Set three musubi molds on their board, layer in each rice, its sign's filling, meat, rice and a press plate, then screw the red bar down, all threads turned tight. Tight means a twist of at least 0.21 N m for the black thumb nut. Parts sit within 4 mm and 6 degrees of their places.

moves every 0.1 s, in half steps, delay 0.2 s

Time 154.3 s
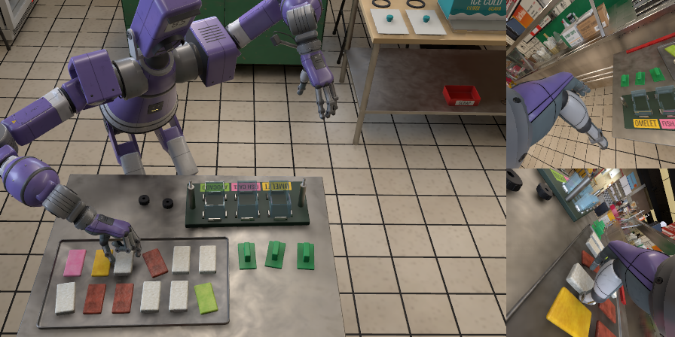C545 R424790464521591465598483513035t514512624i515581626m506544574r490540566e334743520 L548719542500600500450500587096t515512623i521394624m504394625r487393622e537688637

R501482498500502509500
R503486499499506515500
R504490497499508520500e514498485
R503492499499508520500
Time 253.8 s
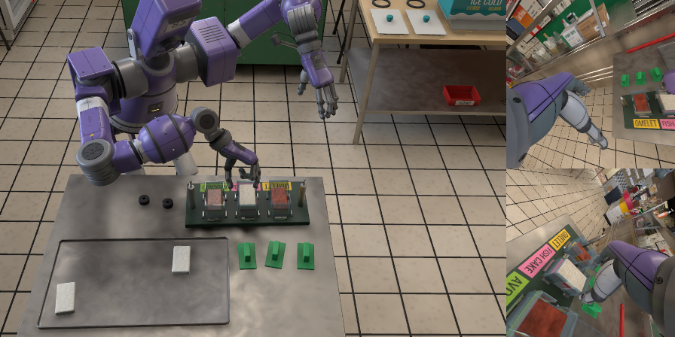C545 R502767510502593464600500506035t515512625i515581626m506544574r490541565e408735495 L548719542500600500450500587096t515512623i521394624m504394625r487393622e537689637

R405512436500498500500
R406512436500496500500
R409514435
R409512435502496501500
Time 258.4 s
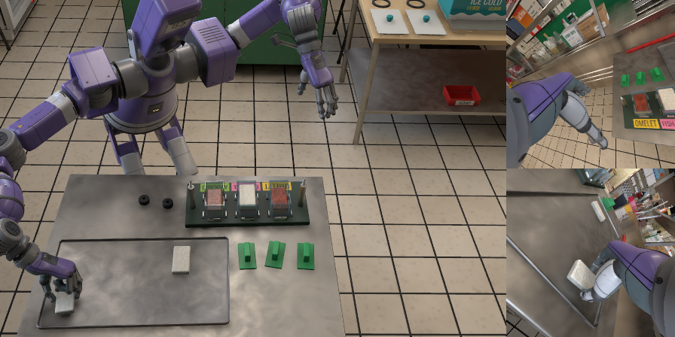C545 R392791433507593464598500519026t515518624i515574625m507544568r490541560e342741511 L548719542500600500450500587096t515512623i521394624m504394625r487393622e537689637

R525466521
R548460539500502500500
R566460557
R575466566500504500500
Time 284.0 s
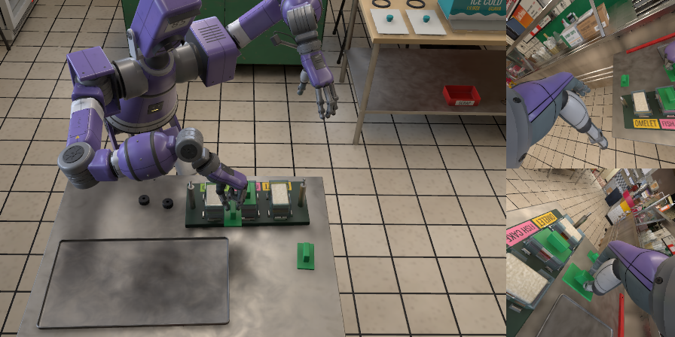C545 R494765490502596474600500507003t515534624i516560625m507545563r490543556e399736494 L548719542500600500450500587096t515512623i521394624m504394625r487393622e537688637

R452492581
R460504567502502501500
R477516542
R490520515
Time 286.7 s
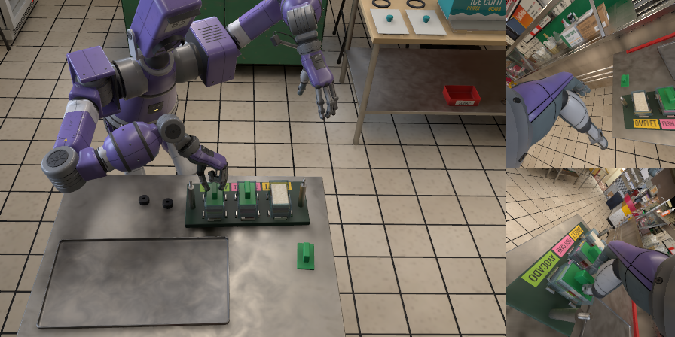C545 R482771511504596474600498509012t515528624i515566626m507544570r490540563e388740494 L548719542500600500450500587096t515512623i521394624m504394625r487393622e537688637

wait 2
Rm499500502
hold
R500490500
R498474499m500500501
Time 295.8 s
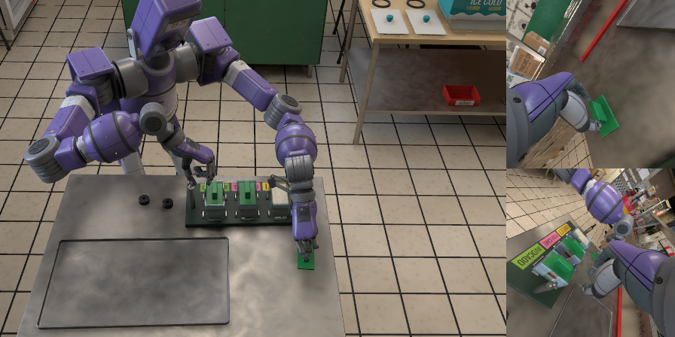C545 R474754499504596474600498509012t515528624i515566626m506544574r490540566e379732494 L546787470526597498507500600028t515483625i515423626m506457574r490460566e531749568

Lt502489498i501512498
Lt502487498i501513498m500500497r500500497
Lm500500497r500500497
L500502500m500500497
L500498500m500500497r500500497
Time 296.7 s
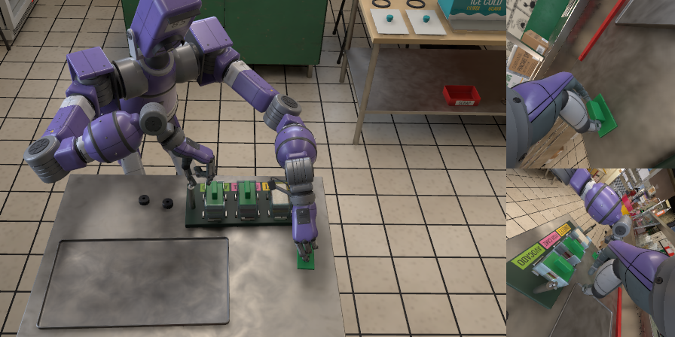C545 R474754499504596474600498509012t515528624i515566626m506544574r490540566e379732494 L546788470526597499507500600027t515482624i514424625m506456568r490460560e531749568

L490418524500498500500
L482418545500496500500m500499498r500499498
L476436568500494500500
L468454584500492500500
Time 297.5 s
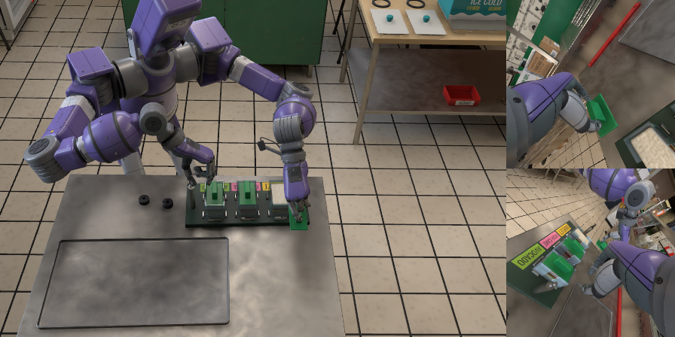C545 R474754499504597474600498509012t515528624i515566626m506544574r490540566e379732494 L539765488526596499501501600028t515482624i514424625m506455563r490458556e541744581

L467492586501494503500
L470504570501494503500
L481516544
L490522520
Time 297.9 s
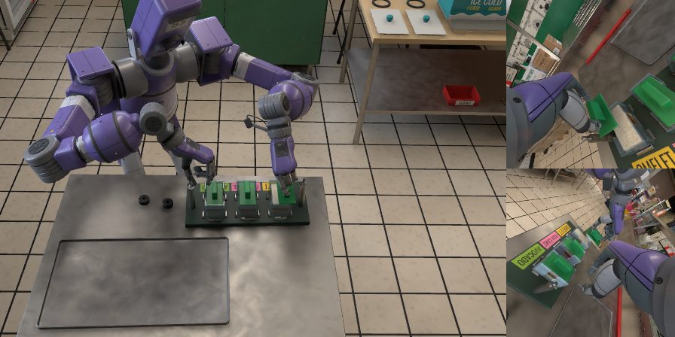C545 R474754499504597474600498509012t515528624i515566626m506544574r490540566e379732494 L531762507526596500497501600028t516482624i514424625m506455563r490458556e547745593

L498518504
hold
hold
hold
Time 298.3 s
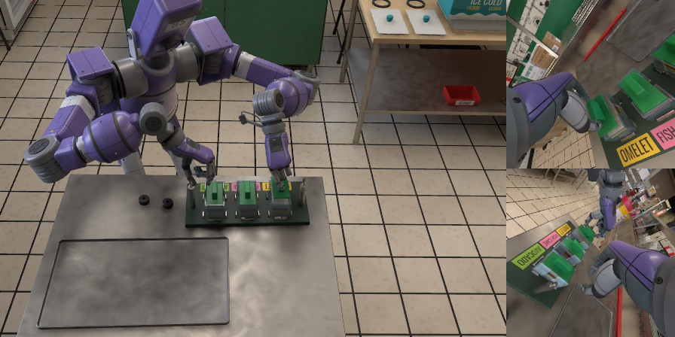C545 R474754499504597474600498509012t515528624i515566626m506544574r490540566e379732494 L528765513526597501495501600028t516482624i514424625m506455563r490458556e548747598

hold
L501510498500502500500
L503520499499506502500
L503526499
L502524501t500490499i501509499m500500499r500499500
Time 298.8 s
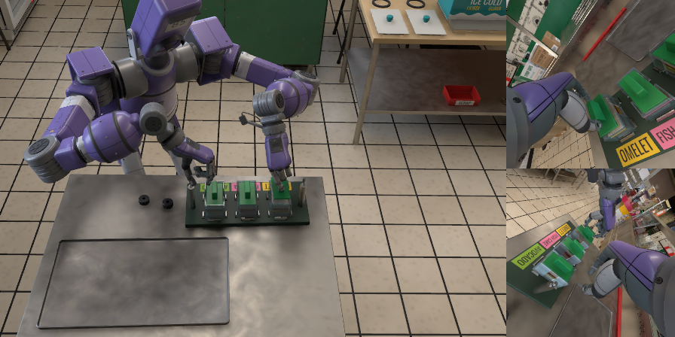C545 R474754499504596474600498509012t515528624i515566626m506544574r490540566e379732494 L528766513526597501496500600028t516482624i514424625m506455563r490458556e548747598

L500516500t500497500i500503500m500500499r500499500
Lt500501500i500499500m500500501r500501500
Lt500501500i500499500m500500501r500501500
Lt500502500i500498500
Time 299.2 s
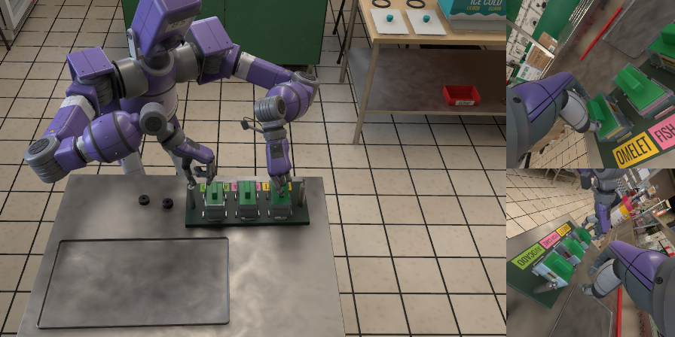C545 R474754499504596474600498509012t515528624i515566626m506544574r490540566e379732494 L529771513525597500498501600028t515483625i514424625m506455563r490457556e548749600

Lt500502500i500498500
Lt500503500i500497500
Lt500503500m500501503r500501503
Lm500500506r500501505
Li501500500m500501507r500500507
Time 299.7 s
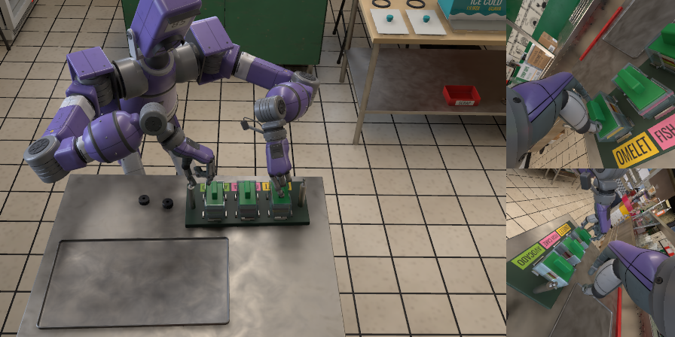C545 R474754499504596474600498509012t515528624i515566626m506544574r490540566e379732494 L529771513525597500498501600033t515486625i514420625m506455564r490458556e548749600

Lm500500506r500501506
Lm500500504r500501505
Lm500500503
hold
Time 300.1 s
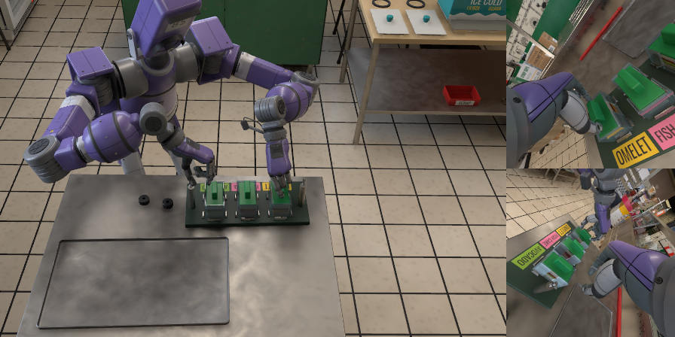C545 R474754499504596474600498509012t515528624i515566626m506544574r490540566e379732494 L529771513525597500498501600035t515487625i515419625m506457571r490459563e548749600

Lr500500501
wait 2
L500488500
L504474502
L515456510
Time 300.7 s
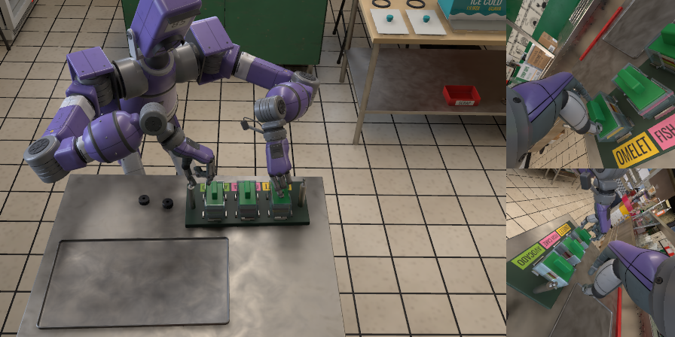C545 R474754499504596474600498509012t515528624i515566626m506544574r490540566e379732494 L529771513525597500498501600035t515488625i515419625m506457574r490460566e548749600

L531444522e512466521
L557448539
L576460550
L585468557
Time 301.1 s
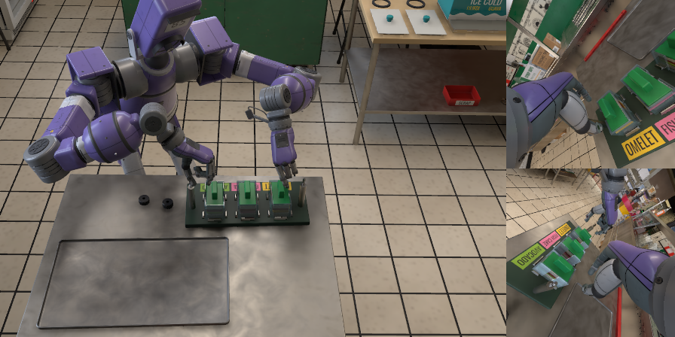C545 R474754499504596474600498509012t515528624i515566626m506544574r490540566e379732494 L533761516525597500498501600035t515488625i515419625m506457574r490460566e550745601

L587470558
L585470557
L585472557
L579482552
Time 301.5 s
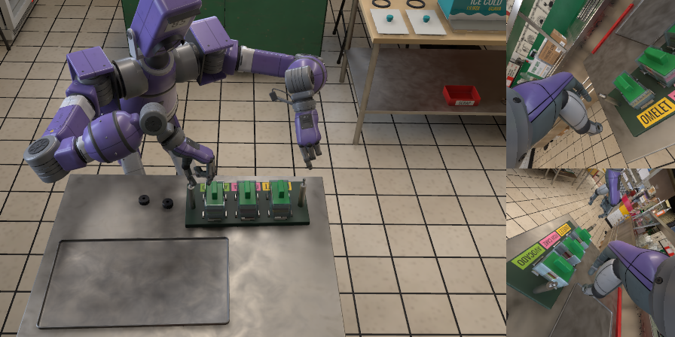C545 R474754499504596474600498509012t515528624i515566626m506544574r490540566e379732494 L550754527525597500498501600035t515488625i515419625m506457574r490460566e552741615

L567494544
L540508526
L518520513
hold
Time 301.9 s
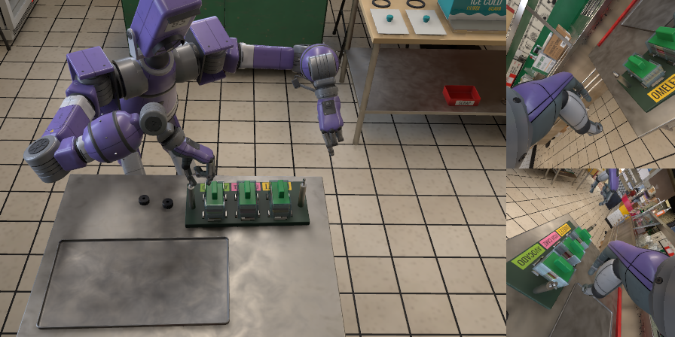C545 R474754499504596474600498509012t515528624i515566626m506544574r490540566e379732494 L566751538525597500498501600035t515488625i515419625m506457574r490460566e552738626

L500508500
hold
hold
hold
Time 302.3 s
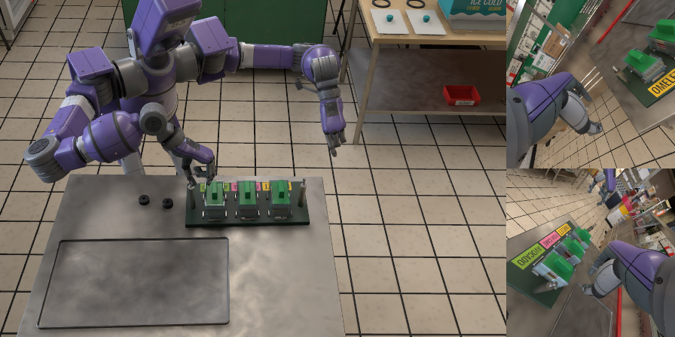C545 R474754499504596474600498509012t515528624i515566626m506544574r490540566e379732494 L567754538525597500498501600035t515488625i515419625m506457574r490460566e552739629

Rt500499501i500502501m500500501
Rt500490502i500511502m500501510
Rt500477502i502524502m499513533
Rt500467499i506532499m497541547
Rt500470496i508527496m498553538
Rm501542517
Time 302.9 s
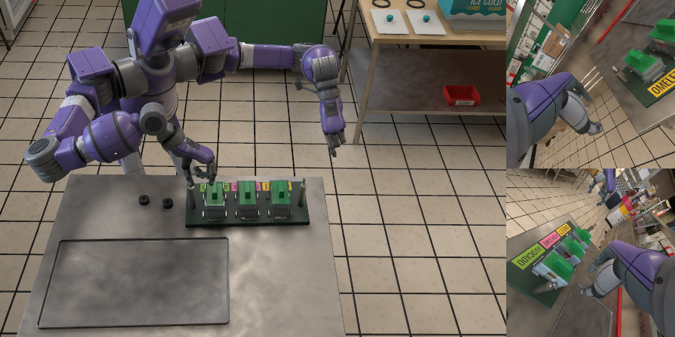C545 R474754499504596474600498509029t515518626i515579628m506545588r490540566e379732494 L566754538525597500498501600035t515488625i515419625m506457574r490460566e552739629

Rm502525502
Rt500497500m502513499
hold
B501501499
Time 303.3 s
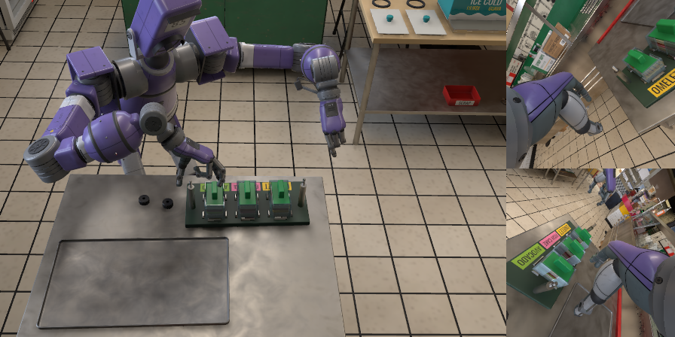C545 R474754499504596474600498509094t515490623i523601626m505596626r490540566e379732494 L566754538525597500498501600035t515488625i515419625m506457574r490460566e552739629

B504504497
B509509493
B515516488
B520522483
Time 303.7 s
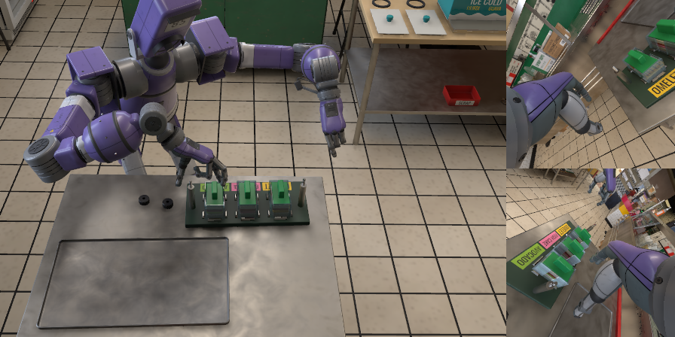C545 R474754499504596474600498508096t515488623i523601626m506606625r490540566e380732494 L567754538525597500498501600035t515488625i515419625m506457574r490460566e553739628

B526527478
B529530475
B533533472
B535535471
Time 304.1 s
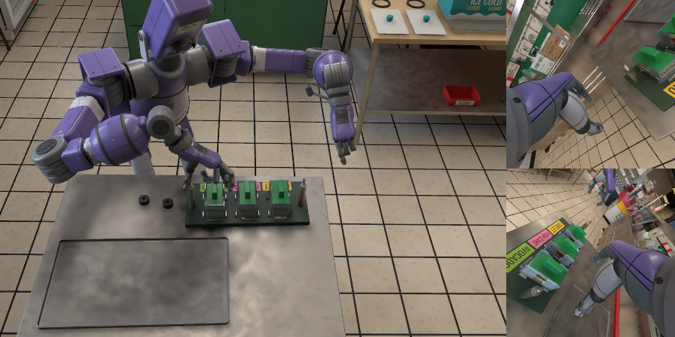C545 R479754495503596474600498505096t515488623i523601626m506606625r490540566e385732494 L573754530525597499502501600035t515488625i515419625m506457574r490460566e564739620

B536536470
B536537470
B535535471
B533534472
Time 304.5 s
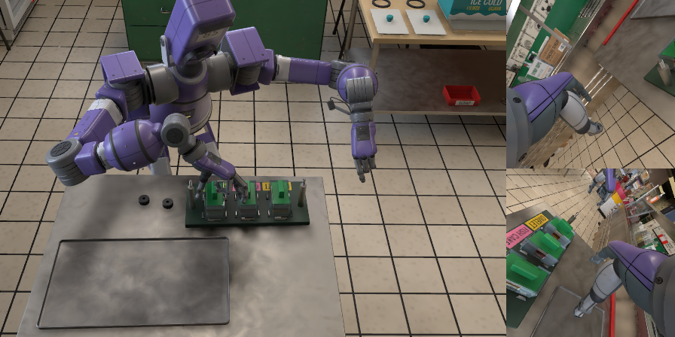C545 R489754484501596474600498496096t515488623i523601626m506606625r490540566e395732492 L586754511525597497511501599035t515488625i515419625m506457574r490460566e584739602

B530531475
B526527478
L499498502 B521521483
B515516487
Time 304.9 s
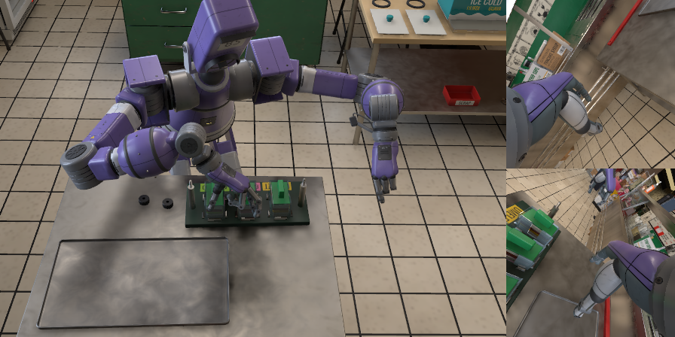C545 R496754475499597474599498489096t515488623i523601626m506606625r490540566e404732489 L595754495524597495518501598035t515488625i515419625m506457574r490460566e601739584

B510510491
B504505496
hold
hold
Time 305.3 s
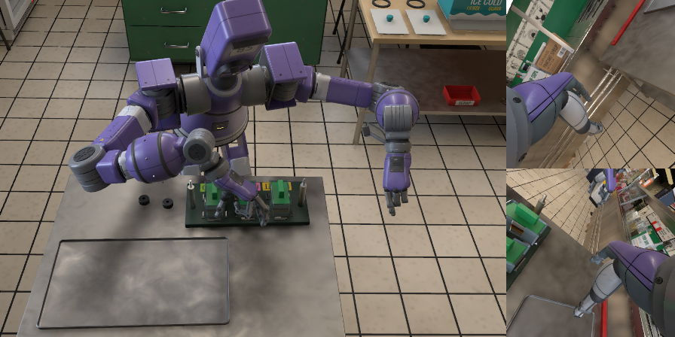C545 R501754469497597474599498484096t515488623i523601626m506606625r490540566e408732488 L601754483524597494523501597035t515488625i515419625m506457574r490460566e609739575

hold
hold
hold
hold
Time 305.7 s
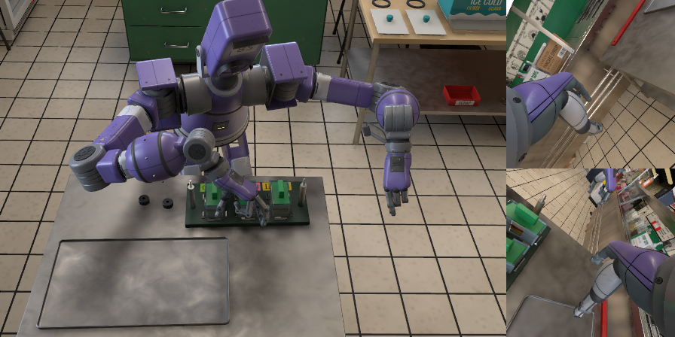C545 R501754469497596474599498484096t515488623i523601626m506606625r490540566e409732488 L601754483524597494523501597035t515488625i515419625m506457574r490460566e610739574

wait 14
R499504488501506498500
R497510474503514499500t500508502i501500500m500497500
R496520449504528495500t500513502i501494500m500492500
R496526427505542494500t500515501i501491500m500488500
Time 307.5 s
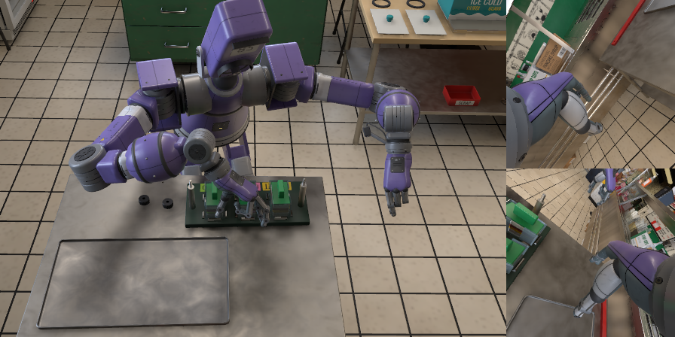C545 R501754468497597474598498482096t515488623i523601626m506606625r490540566e409732488 L601754483524597494523501597035t515488625i515419625m506457574r490460566e610739574

R493536401508556493500t500511500m500488500
R490540388509562491500t500509499i500492499m500488500
R489544381510566489500t500511500i500491500m500488500e532514489
R490542379507568490500t500513500i500490500m500488500e539514488
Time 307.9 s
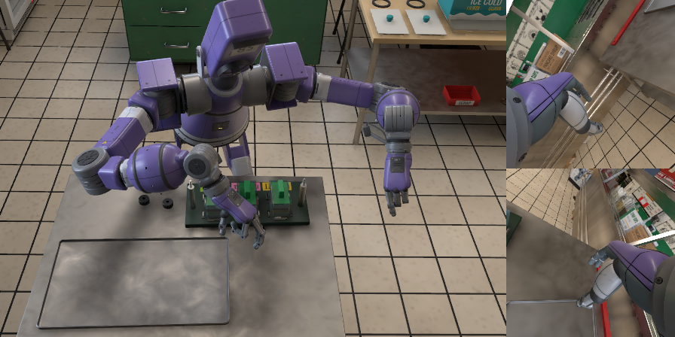C545 R500759454494598480590496456075t515504625i524592626m506594625r490540566e411735487 L601754483524597494523501597035t515488625i515419625m506457574r490460566e610739574

R490542379507568490500t500511500i500489500m500488500e552512485
R490544379509568491500t500502500i500490500m500495500e562514486
R490544379507568490500t500502500i500495500m500495500e573508487
R488544383507566490500t500499500m500499500
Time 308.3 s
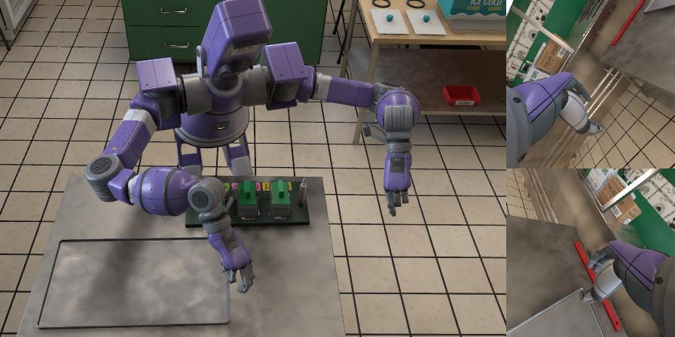C545 R498769430494599490559496419048t515517625i524580626m506579625r490540566e419738484 L601754483524597494523501597035t515488625i515419625m506457574r490460566e610739574

R491544395506558492500t501506499i499498499m500496499r500501499
R493544419505546494500t500502500i500498500m500498500r500500501
R496540454502528496500t500503500i500496500r500501500
R498530481498512499500t500499500i500501500m500501500r500500501
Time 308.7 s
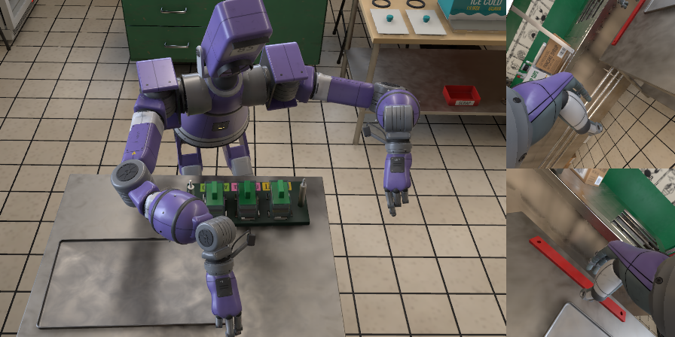C545 R496778407498600499518500402041t515519624i524575626m506575625r490540565e437739482 L601754483524597494523501597035t515488625i515419625m506457574r490460566e610739574

R500516496i500501500m501500500
Ri500501500
hold
R500500500
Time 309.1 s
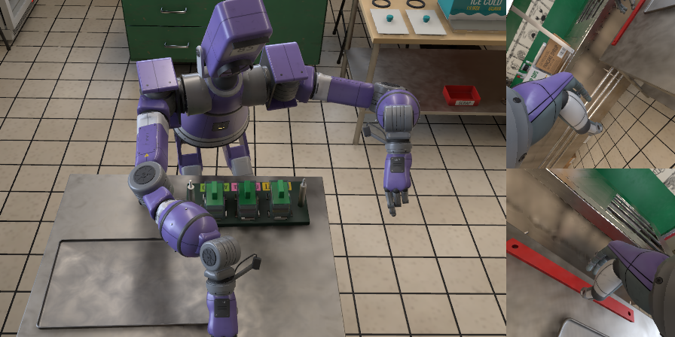C545 R495784401500600500505500400039t515520624i524574625m506574625r490540566e444741482 L601754483524597494523501597035t515488625i515419625m506457574r490460566e610739574

hold
hold
R500508500
R499518502
R499532502
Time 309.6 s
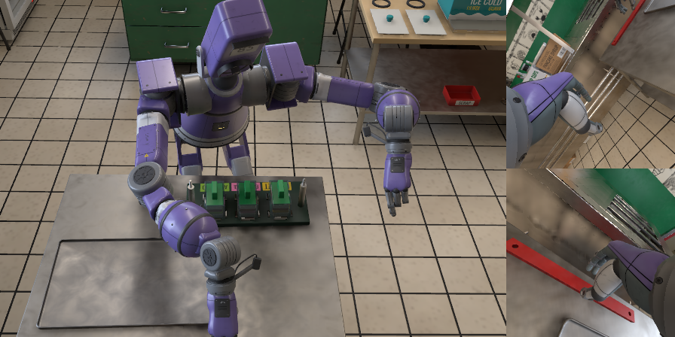C545 R495784401500600500505500400039t515520624i524573626m507573625r490540566e444741482 L601754483524597494523501597035t515488625i515419625m506457574r490460566e610739574

R497538501t500502500i500497500m500497500
R497536501t500504500i500495500m500495500
R499526502t500504500i500494500
R500512500t500504500i500494500m500495500
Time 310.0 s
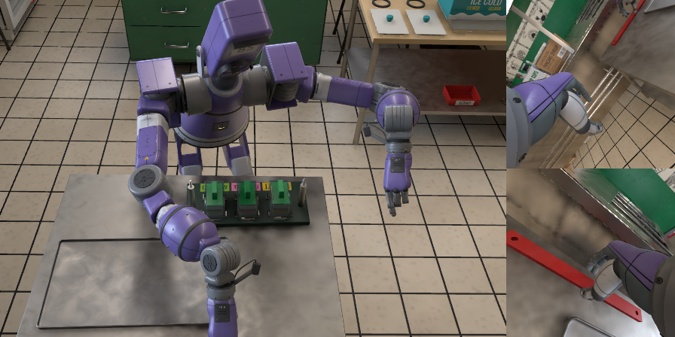C545 R495791401499600500505500400036t515521624i524572626m507572625r490540566e444744482 L601754483524597494523501597035t515488625i515419625m506457574r490460566e610739574

Rt500503500i500494500m500495500
Rt500503500i500494500m500495500
Rt500499500i500499500m500495500
Rt500503499i500498499m499499499
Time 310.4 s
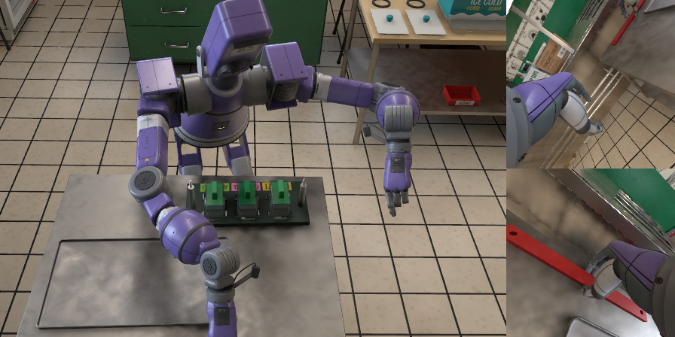C545 R495793401500600500505500400026t515525624i524565626m507566625r490540566e444745483 L601754483524597494523501597035t515488625i515419625m506457574r490460566e610739574

Rt500508498i499496498m499498498r500500498
Rt501513497i499494498m499497498r500500497
R500500500
Rt501511498r500500497
R500498500m500496499r500500497
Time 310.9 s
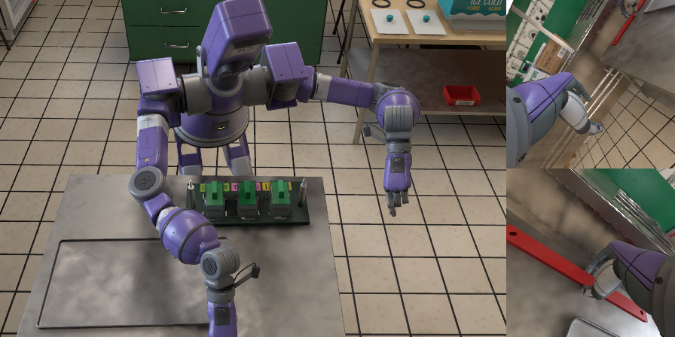C545 R495793401500600500505500400024t515525624i524564625m506565625r490540564e444745483 L601754483524597494523501597035t515488625i515419625m506457574r490460566e610739574

R500494500
R500488500r500500497
R500478500
R500462500
R500448500r500501498
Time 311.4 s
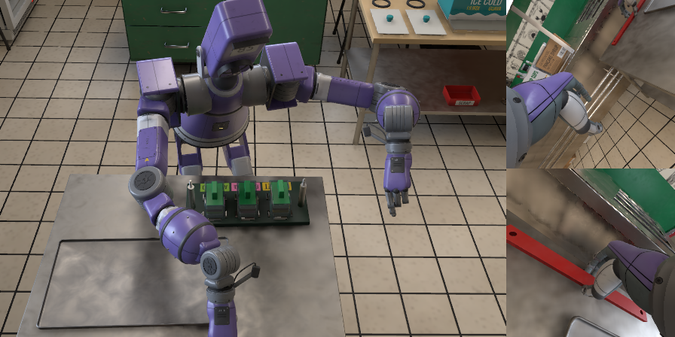C545 R495793401499600500505500400024t515526624i524564625m506565625r490540560e444745482 L601754483524597494523501597035t515488625i515419625m506457574r490460566e610739574

R500448500
R502462501e499476497
R502482501r500501498
hold
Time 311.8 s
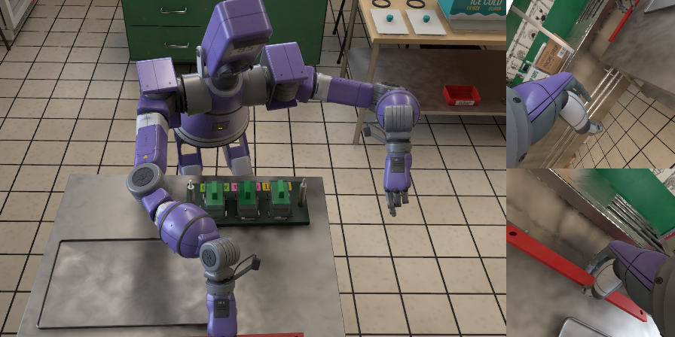C545 R495784401500600500505500400024t515526624i524564625m506565625r490541558e443741482 L601754483524597494523501597035t515488625i515419625m506457574r490460566e610739574

R500498500
hold
B499500499
B493503493
B481510482
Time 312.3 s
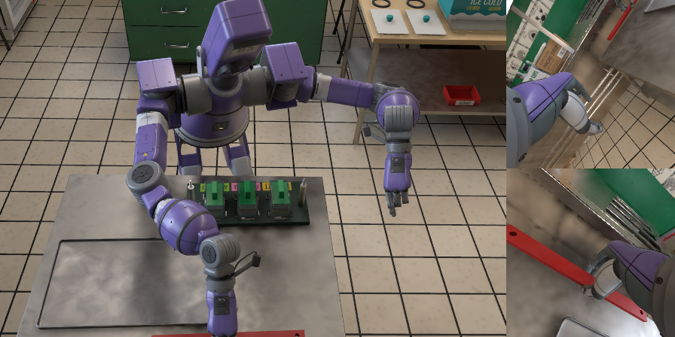C545 R495782401500600500505500400024t515526624i524564625m506565625r490542556e443740482 L601754483524597494523501597035t515488625i515419625m506457574r490460566e610739574

B467518470
B456525459
B449529452
B447530449
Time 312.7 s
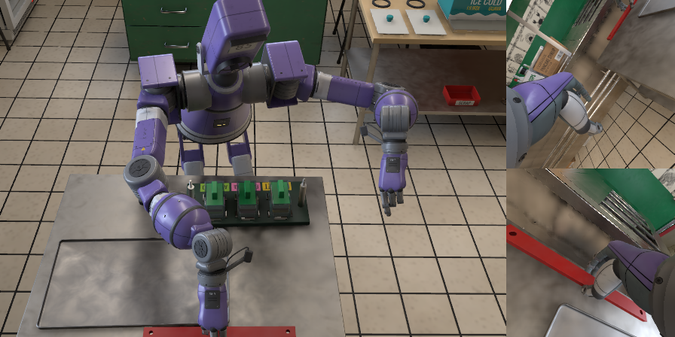C545 R488783407500600500500500400024t515526624i524564625m506565625r490542556e440740491 L597754484524597493527500596035t515488625i515419625m506457574r490460566e610739576

B449529451
B455526457
B463521465
B476513477
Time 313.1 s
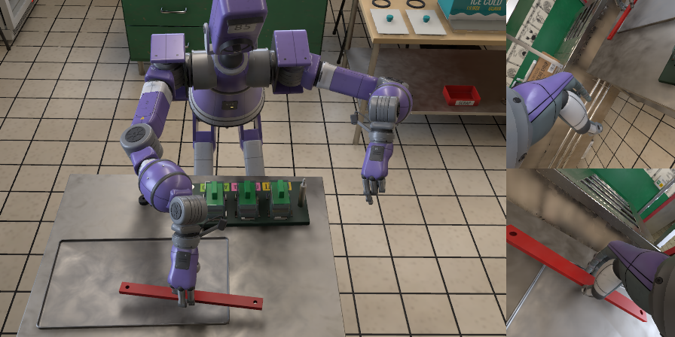C545 R469782432500600500487500401024t515526624i524564625m506565625r490542556e433740521 L588754494523597489540501592035t515488625i515419625m506457574r490460566e613739581

B490505490
hold
hold
hold
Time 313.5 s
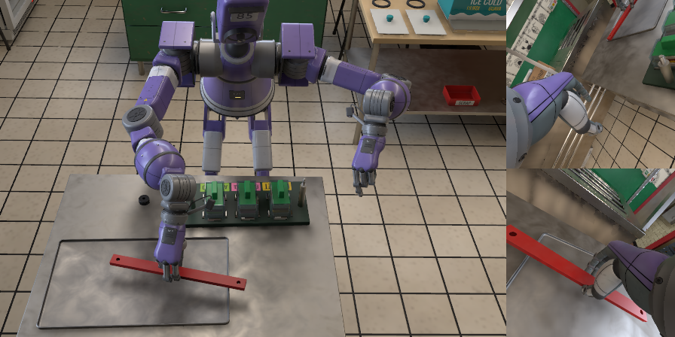C545 R461782447500600500479500402024t515526624i524564625m506565625r490542556e431740537 L584754499522597487547501588035t515488625i515419625m506457574r490460566e615739584

hold
hold
hold
R506494510
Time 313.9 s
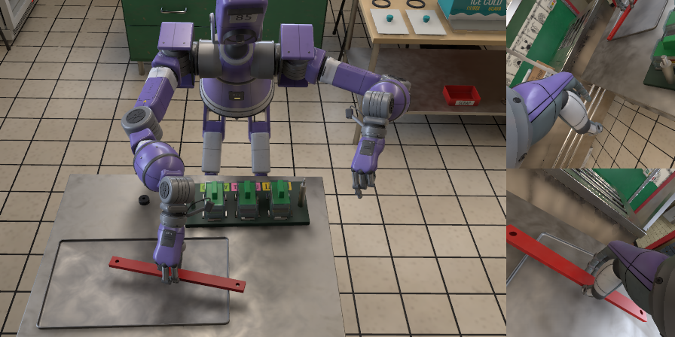C545 R460782445500600500479500402024t515526624i524564625m506565625r490542556e431740537 L583754498522597488547501588035t515488625i515419625m506457574r490460566e615739584

R517488524500498500500
R533478547500494500500
R544470566500492500500
R554462580500490500500
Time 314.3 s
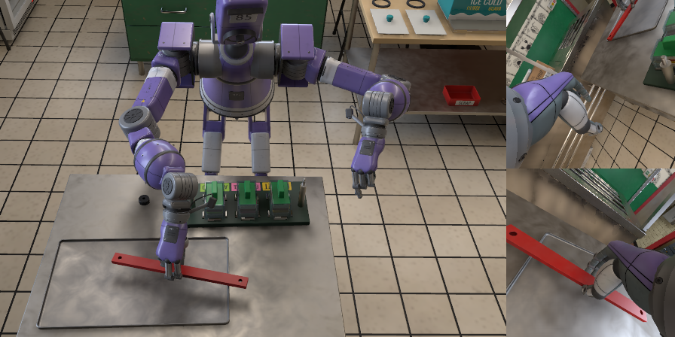C545 R463781449499600500480500402024t515526624i524564625m506565625r490542556e429740537 L583754498522597488547501588035t515488625i515419625m506457574r490460566e615739584

R560460587502490501500
R563458591503490499500e482486505
R564456592503490499500e490482502
R563458591503490499500e498484499
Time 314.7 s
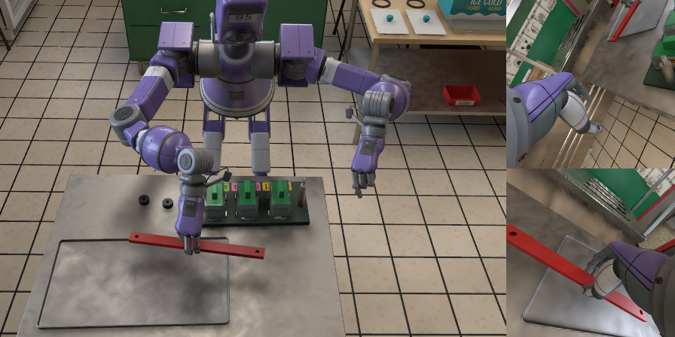C545 R472775463499600499486499401024t515526624i524564625m506565625r490542556e422740539 L583754498522597488547501588035t515488625i515419625m506457574r490460566e615739584

R566458592500488500500e509484495
R564458592502490501500e514480494
R564456592503490499500
R564458592503490499500
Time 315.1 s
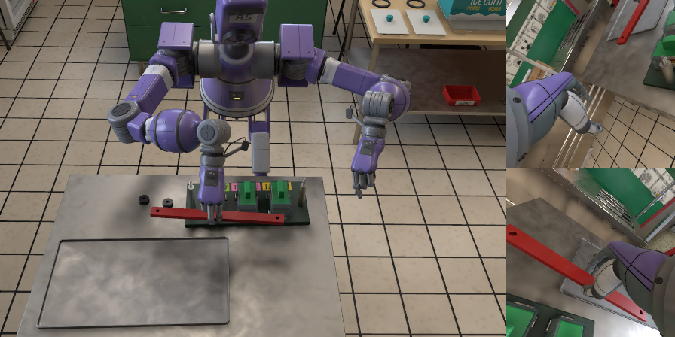C545 R485766481500600499493499400024t515526624i524564625m506565625r490542556e421737539 L583754498522597488547501588035t515488625i515419625m506457574r490460566e615739584

R563460589500488500500e531466491
R561466585500490500500e528442493
R553476577502492501500e524438496
R534498550e517468497
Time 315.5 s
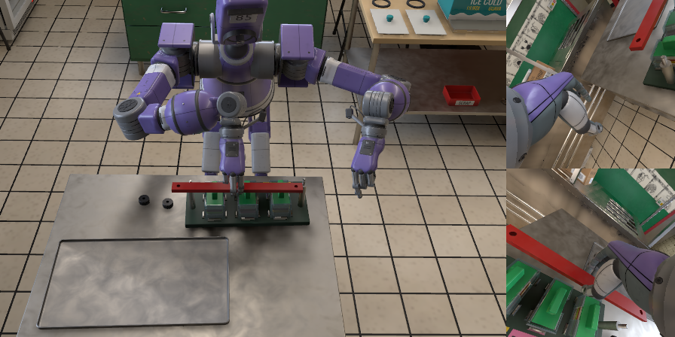C545 R500757502500600499502499400024t515526624i524564625m506565625r490542556e426732537 L583754498522597488547501588035t515488625i515419625m506457574r490460566e615739584

R516516521503496499500
R505518504
R500506500
hold
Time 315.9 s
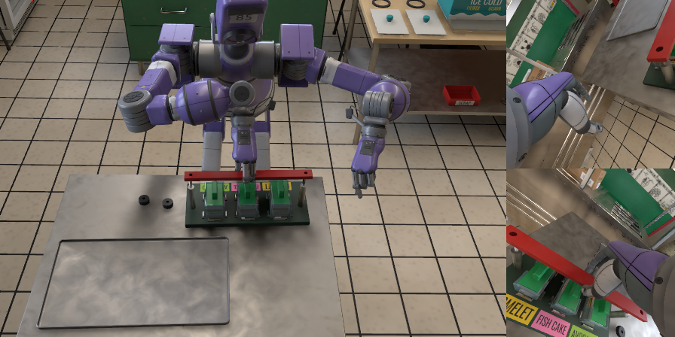C545 R506758511500600500505500400024t515526624i524564625m506565625r490542556e430725537 L583754498522597488547501588035t515488625i515419625m506457574r490460566e615739584

hold
hold
hold
hold
